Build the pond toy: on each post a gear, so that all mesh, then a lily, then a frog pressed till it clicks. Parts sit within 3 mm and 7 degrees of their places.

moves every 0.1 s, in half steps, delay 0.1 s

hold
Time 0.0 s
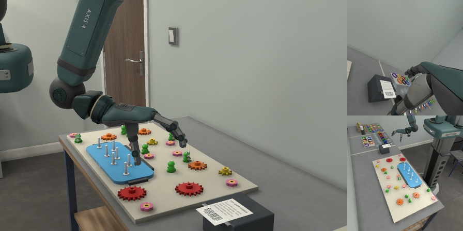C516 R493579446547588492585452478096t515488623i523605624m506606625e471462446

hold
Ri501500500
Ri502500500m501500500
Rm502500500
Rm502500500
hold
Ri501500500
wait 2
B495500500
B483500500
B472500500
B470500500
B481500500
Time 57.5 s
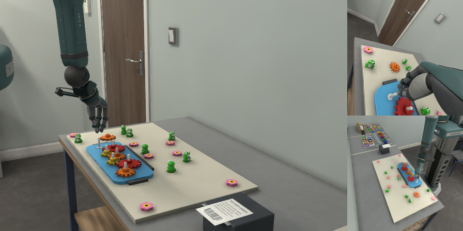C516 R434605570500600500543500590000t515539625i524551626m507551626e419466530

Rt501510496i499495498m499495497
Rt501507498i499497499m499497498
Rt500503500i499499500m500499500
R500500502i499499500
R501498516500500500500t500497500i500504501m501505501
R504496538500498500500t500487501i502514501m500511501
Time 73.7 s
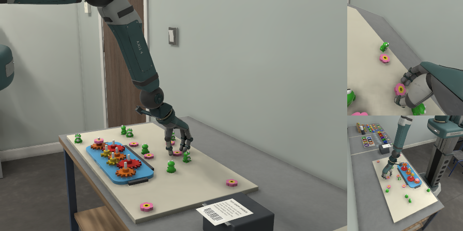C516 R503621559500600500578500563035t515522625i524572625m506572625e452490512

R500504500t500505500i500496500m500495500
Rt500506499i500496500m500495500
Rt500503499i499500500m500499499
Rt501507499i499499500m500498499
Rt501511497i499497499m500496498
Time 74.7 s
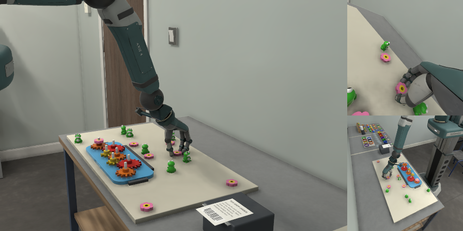C516 R503622559500600500578500563028t515525624i524569625m506568625e452491512

R498484500
R490466498
R466450493500496500500
R439444489500494500500
R419454487500492500500
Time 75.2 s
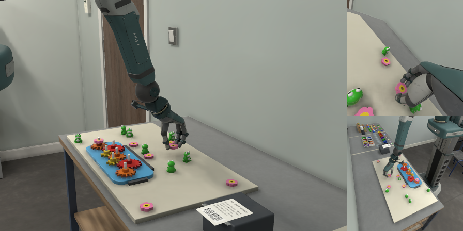C516 R498614558500600500577500564028t515526624i524569625m506568625e450484512

R409470486500490500500
R403482484500488500500
R399490484500488502500
R397496486500488502500
R397500486500486502500
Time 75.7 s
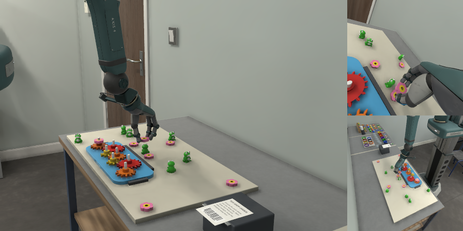C516 R473608553500600501570499571028t515526624i524569625m506568625e442470515

R399502486498484500500
R403502486498484502500
R417502488500488502500
R436502491500490500500
R460502496500492500500
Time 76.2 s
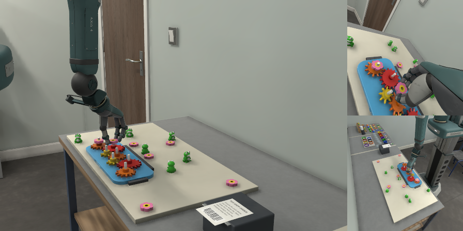C516 R448608549500600500560500580028t515526624i524569625m506568625e434467522

R480502499
hold
hold
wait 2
R500502502
R500506502
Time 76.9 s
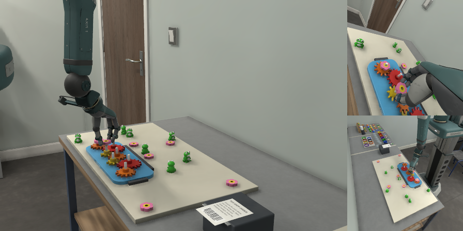C516 R444608548500600500558500581028t515526624i524569625m506568625e431467523

R500510500
R500514500
R500518500t500511498m500495499
R500522500500500500500
R500520500
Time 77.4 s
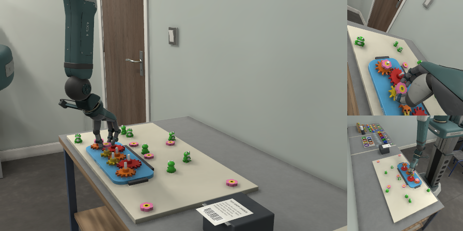C516 R444611549500600500558500581028t515526624i524569625m506568625e432471525

R500512500
R500506498
hold
hold
hold
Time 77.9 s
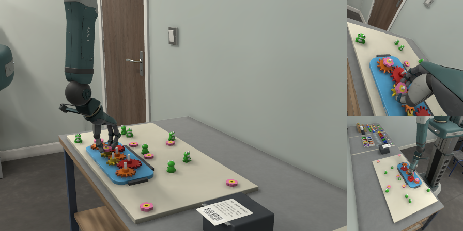C516 R444614549500600500558500581028t515526625i524569625m506568625e433474525

R500500500t500505499i500497499m500497499
R500498500t500501500i500500501m500499500
R500496500t500498500i500502500m500502500
R500492500t500496500i500504500m500504500
R508482506t500492500i500507500m500507500
R519472513500502500500i500505500m500506500
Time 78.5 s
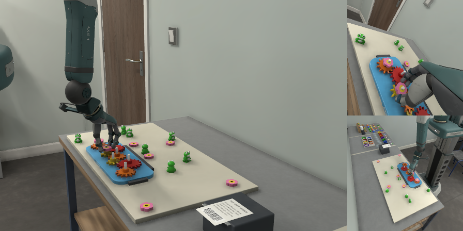C516 R444613549500600500558500581033t515523625i524571625m506571626e432473525

R543472530500504500500t500496500i500502500m500503500
R568478545500506500500t500499500
R580486555500508500500
R585494556500508500500t501501500
R587498556500506500500
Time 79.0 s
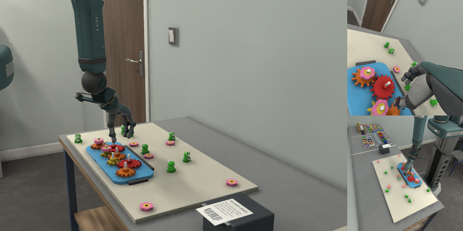C516 R458608558500600500562500579044t514517625i524576626m506576626e434468522

R587500556500506500500
R587502556500506500500
R584506554502504498500
R582512553502504498500
R578520553502504500500
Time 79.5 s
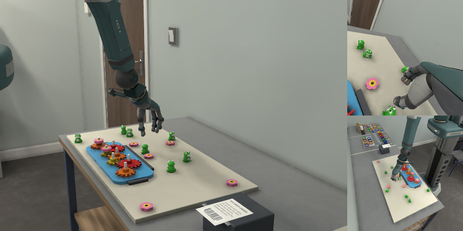C516 R481608574499600500566501575043t515518625i524576626m506576626e440476521

R566530543500504500500
R551536532
R529532517
R510522506502500498500
hold
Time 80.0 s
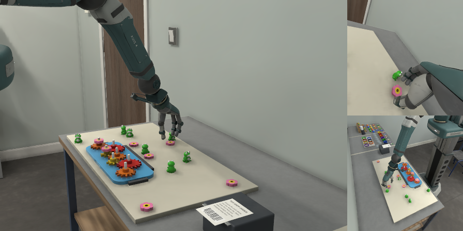C516 R496616585499600499568501573043t515518625i524576626m506576626e443493522

hold
hold
R500512500
R500522500
R500524500
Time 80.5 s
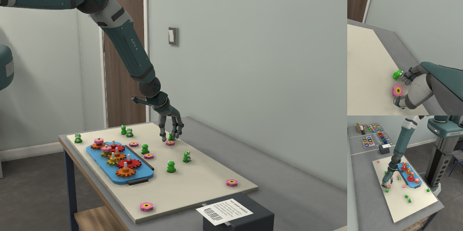C516 R497618585500600500568500573043t515518625i524576626m506576626e444495522

R500520498
hold
R500502500
hold
hold
R500502498t500506500i500494500m500494500
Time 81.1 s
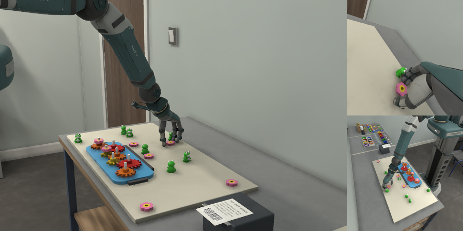C516 R497622585500600500568500573043t515518625i524576626m506576626e444499522

hold
R500502500t500506500i500494500m500494500
Rt500506500i500494500m500494500
Rt500506500i500494500m500494500
Rt500502500i500494500m500497500
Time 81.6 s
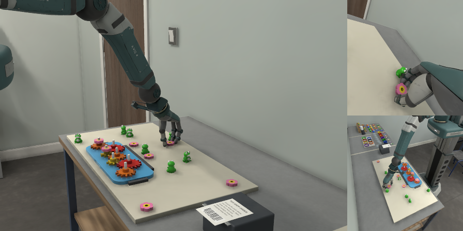C516 R497622585500600500568500573031t515522625i524568626m506568626e444500522

Rt500507498i499498499m500498499
Rt501511497i499497498m500497498
R500500498t501515496i499496498m500496497
R496482498m500495498
R488462495t501512498i499494499
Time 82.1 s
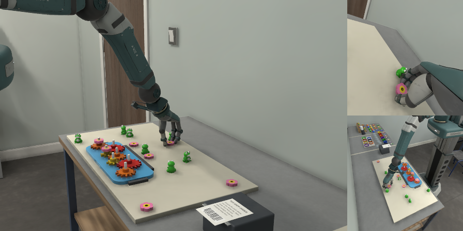C516 R497622585500600500568500573028t515524624i524567625m506568625e444499522

R465444483502498500500
R441442473500496500500
R420454463500494500500
R408470458500492500500
R402484456498490500500
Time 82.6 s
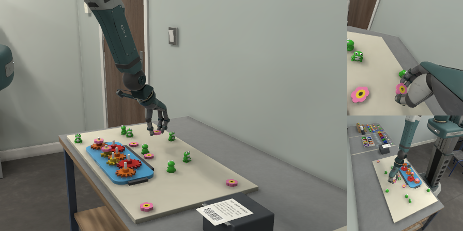C516 R482609578500600501565499576028t515524625i524567626m506568625e440481522

R400492456498490502500
R400498456498490502500
R404502456500490502500
R416502464500490500500
R431502473500492500500
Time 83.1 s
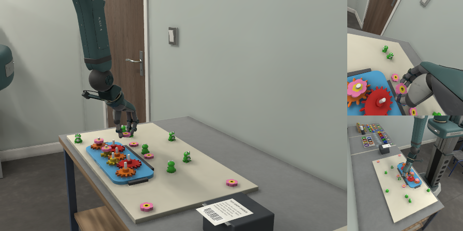C516 R456608565500600501558499581028t515524625i524567626m506568625e432469524

R455502482498494502500
R478502491
hold
R498502500
hold
hold
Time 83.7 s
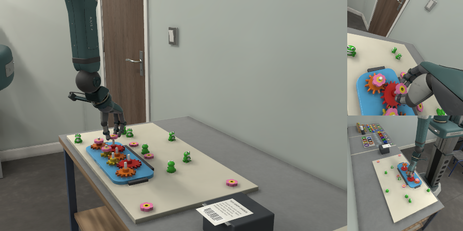C516 R448608562500600500555500584028t515524625i524567626m506568625e429468525

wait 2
R500504500
R500508500
R500510500
R502514500
R502518500
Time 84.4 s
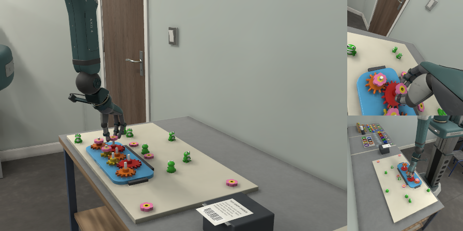C516 R448610562500600500555500584028t515524625i524567626m506568625e429469526

R500520500
R500518500
R500514500
hold
hold
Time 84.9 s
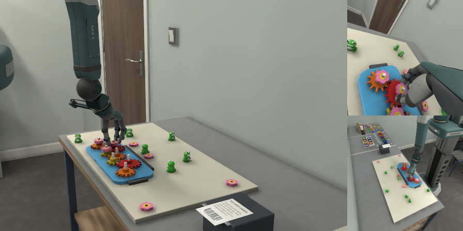C516 R448614562500600500555500584028t515524625i524567626m506568625e430474527

Rt501509498i500496499m500496499
R500500500t500503500i500498500m500499500
R500496498t500499500i500501500m500501500
R500492498t500497500i500503500m500503500
R506484496t500495500i500505500m500505500
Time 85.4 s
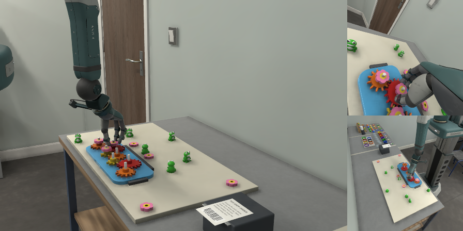C516 R448614562500600500555500584031t515523625i524568626m506569626e430474527

R514478491500504500500t500490500i500511500m500511500
R539482474502512500500t500493500m500509500
R566490457502518500500m500505500
R582496446500522500500i500501500
R590498442500524500500
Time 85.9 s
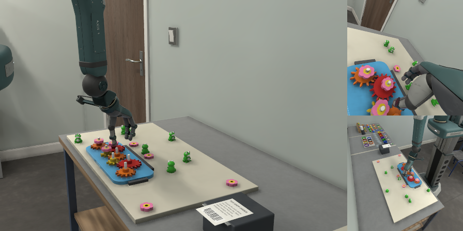C516 R458610555500600501563500577050t515514625i524580626m506579626e435470522

R592498440500524500500
R591500438500524500500
R591500438500524500500
R591500438500522500500
R591500436498522500500
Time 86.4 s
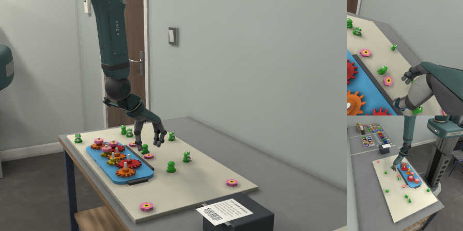C516 R483610540500600501579500561050t515514625i524579626m506579626e448471510

R591500436500522498500
R591500438500520498500
R591500438500520500500
R591498438500520500500
R589500438500518498500
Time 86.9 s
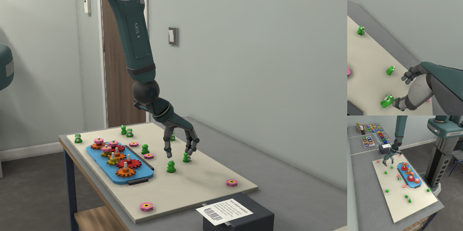C516 R507610524500600500590500544050t515514625i524579626m506579626e458473497

R589502438500516498500
R588504440500516500500
R586508440500516500500
R584510442500514498500
R574518449500512498500
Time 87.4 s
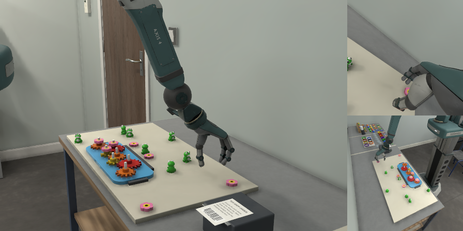C516 R531611509500600500596500529050t515514625i524579626m506579626e465480485

R560526457500510500500
R535526472
R513520487
R504510496500500498500
hold
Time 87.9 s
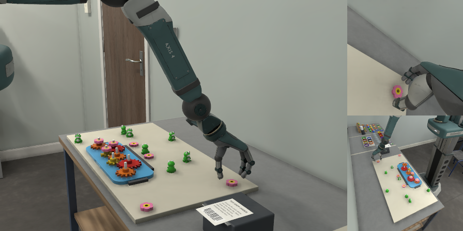C516 R542617501500600500597500524050t515514625i524579626m506579626e468491479

hold
hold
R500512500t500506500i500494500m500494500
R500522500
R500524500t500506500i500494500m500494500
R502518500t500505500i500493500m500494500
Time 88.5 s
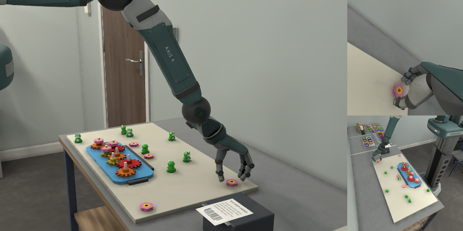C516 R542620501500600500597500524042t515518625i524575626m506575626e468493479

R500510500t500506500i500493500m500494500
R500504500t500505500i500493500m500494500
R500502500t500506499i500493499m500494499
Rt500504499i499497499m500499499
Rt501508498i499497499m500498499
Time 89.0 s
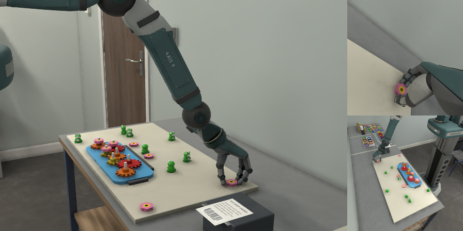C516 R543622501500600500597500524029t515522625i524566626m506567626e469496479

Rt501513497i499496498m500496498
Rt501514497i499494498
hold
R500498500t501512498i499494499
R498482500
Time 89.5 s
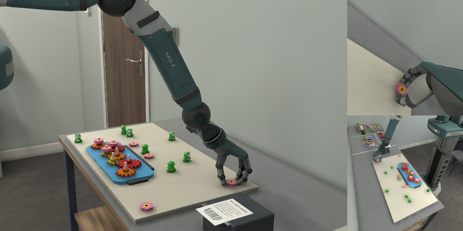C516 R542622501500600500597500524028t515524624i524566625m507567625e469496479

R490464502
R466450511500496500500
R441446521500492500500
R423456529500492500500
R411470532500490502500
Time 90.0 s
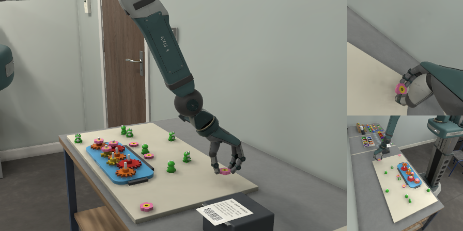C516 R535612503501600500597499526028t515524625i524566626m507567625e467483481

R405482534500488502500
R403490536500488502500
R401496536500486502500
R401500536500484500500
R402500538500484500500
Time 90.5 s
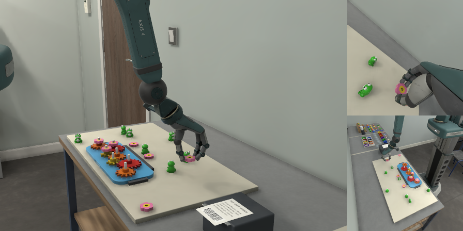C516 R510607512500600500593500537028t515524625i524566626m507567625e460471488

R402500538500484502500
R401500536500484502500
R401502536500482502500
R402502538500480500500
R402500538500478500500
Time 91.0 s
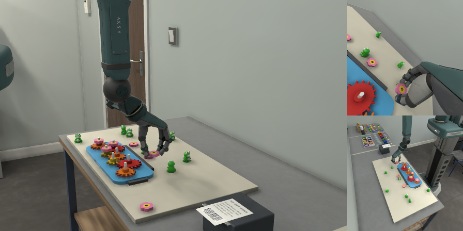C516 R483607521500600500586500551028t515524625i524566626m507567625e454467499

R404500538500478502500
R407502536500478502500
R419502530500480500500
R435502525500484500500
R459502516500490502500
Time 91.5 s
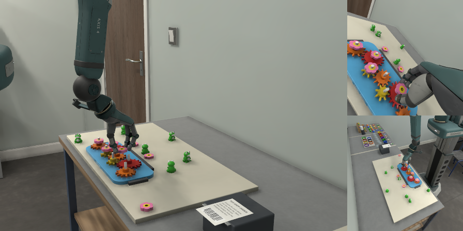C516 R459608530501600500574500567028t515524625i524566626m507567625e444467512

R480502509
hold
R498500502
hold
hold
hold
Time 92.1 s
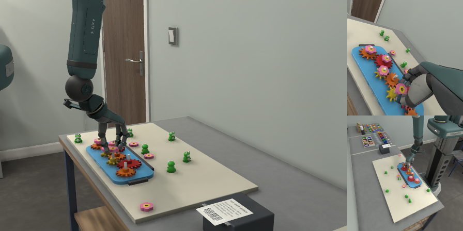C516 R453608532500600500571500571028t515524625i524566626m507567625e442467515

hold
R498502500
R498506500
R500510500
R500512500
R500518500
R500522500
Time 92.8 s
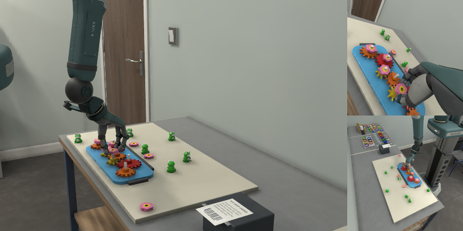C516 R453610532500600500571500571028t515524625i524566626m507567625e442470516

R500520500
R500512500
R500506500
hold
hold
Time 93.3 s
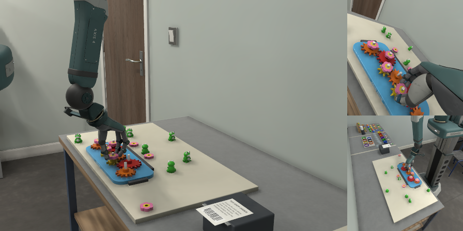C516 R453614532500600500571500571028t515524625i524566626m507568625e443474517

Rt502512497
hold
Rt501506499i500497499m500498499
R500498500t499500500i500499500m500499500
R500496500t500498500i500502500m500502500
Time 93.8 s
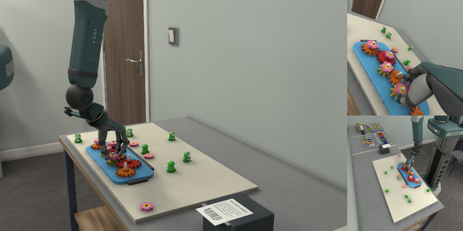C516 R453614532500600500571500571028t515524624i524567626m507568625e443474517

R500494500t500496500i500504500m500504500
R502488496t500491500i500512500m500511500
R505476488500502500500t500491500i499512500m500510500
R515472467500510500500t500495500i499507500
R527474439500520500500m500502500
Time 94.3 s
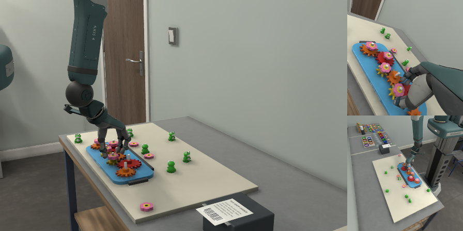C516 R453611531500600500571500570047t515515625i524577626m507578625e443471515

R539482418500526500500
R542492410500528500500
R544498406500530498500
R544500404500532500500
R544500404498532500500
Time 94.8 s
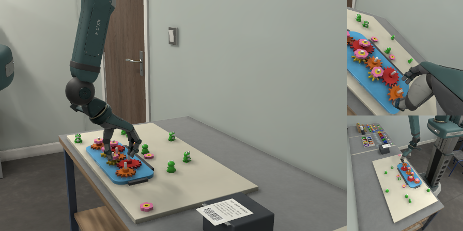C516 R463607511500600501586499552051t515514625i523579626m507580625e453468500

R546500404498530500500
R544502404498530498500
R544506404500530498500
R542510406500530500500
R540516408500528500500
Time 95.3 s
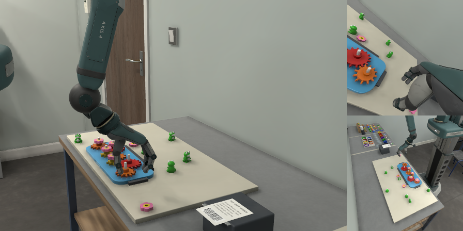C516 R475608486500600500597499524051t515514625i523579626m507580625e463468479

R537526418498524500500
R529536435498518500500
R518536455500512500500
R509526478
R504514490500502498500
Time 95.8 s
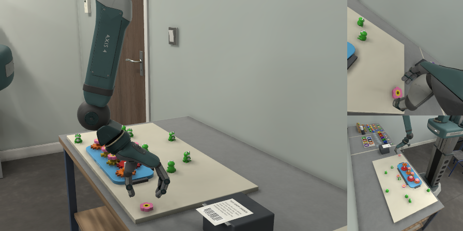C516 R483615467500600500600500504051t515514625i523579626m507580625e467475463

hold
R500500500500500500500
R500500500
hold
hold
R500512500t501506500i500495500m500495500
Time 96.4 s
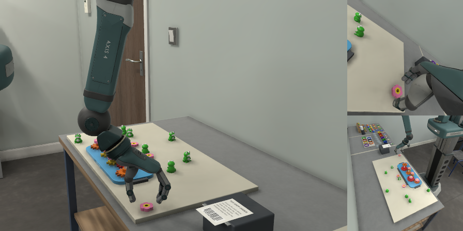C516 R484617466500600500600500503051t515514625i523579626m507580625e468477462

R500522502
R502524502t500506500i500494500m500495500
R500518500t500505500i500493500m500495500
R500510500t500504500i500493500m500495500
R500504500t500505500i500493500m500495500
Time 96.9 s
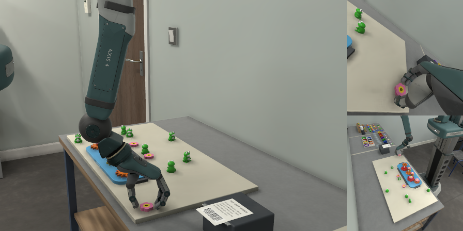C516 R484622466500600500600500503037t515521625i523572626m507573625e469482462

Rt500505500i500493500m500495500
Rt500501499i500498499m500495500
Rm500495500
Rt500506499i500495499m500499500
Rt501511498i500493499m500499499
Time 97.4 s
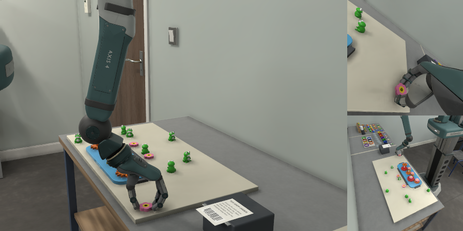C516 R484622466500600500600500503030t515522624i524567626m507567626e469482462

Rt501512498
Rm500497498
hold
R500492502
R498474506500498500500i498493498
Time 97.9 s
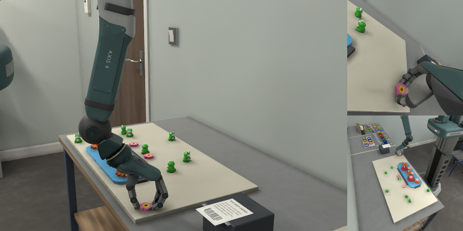C516 R484622466500600500600500503028t515523624i525566626m507567625e469482462

R493456520500492500500
R482446545500486500500t502511498
R475450567500480500500
R469462581500474500500t502512498
R468476591500472500500t502513497i499492498m499496499
